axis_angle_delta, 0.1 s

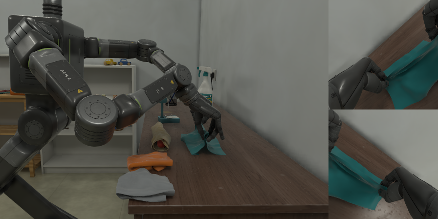R 553 -159 860, 1 5 -100, 100 -1 1, 0, tips 16 37 123, 20 51 125, 5 49 124, -12 47 121, -28 88 110. L 567 39 860, 0 -5 -100, -99 16 -1, 0, tips 15 -33 125, 17 -48 125, 5 -47 126, -12 -47 122, -28 -49 110. Base. Camera 375 -1007 1108, 4 98 -18, 100 -4 1

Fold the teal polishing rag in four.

right position: 0.2 0.0 0.1; rotation: 0.05 0.11 0.99 0.5; gripper: 0.0; thumb: 0.2 1.7 -0.7; index: -0.1 -1.1 -0.5; middle: 0.0 -0.3 -0.1; little: 0.0 0.1 0.0
left position: 0.1 0.1 0.1; thumb: 0.2 -2.1 -0.7; index: 0.2 1.2 -0.5; middle: -0.1 0.5 -0.4; little: 0.0 -0.1 0.0
base: 0.0 0.0 0.0
